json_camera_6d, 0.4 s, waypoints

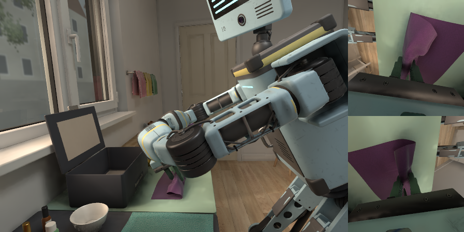R 21 239 881, 42 89 -19, 88 -45 -17, 18. L 16 249 821, 49 84 24, -87 45 18, 20. Base. Camera 389, -5 -99 -14
{"right": {"position": [0.021, 0.239, 0.881], "rotation": [0.237, 0.097, 0.967, 0.877, -0.450, -0.170], "gripper": 0.018}, "left": {"position": [0.016, 0.249, 0.821], "rotation": [-0.041, 0.300, -0.953, -0.872, 0.454, 0.180], "gripper": 0.020}, "base": [0.000, 0.000, 0.000]}

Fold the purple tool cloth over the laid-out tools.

{"right": {"position": [0.022, 0.242, 0.882], "rotation": [0.243, 0.093, 0.966, 0.874, -0.452, -0.176], "gripper": 0.014}, "left": {"position": [0.017, 0.249, 0.821], "rotation": [-0.042, 0.297, -0.954, -0.872, 0.455, 0.180], "gripper": 0.016}, "base": [0.000, 0.000, 0.000]}
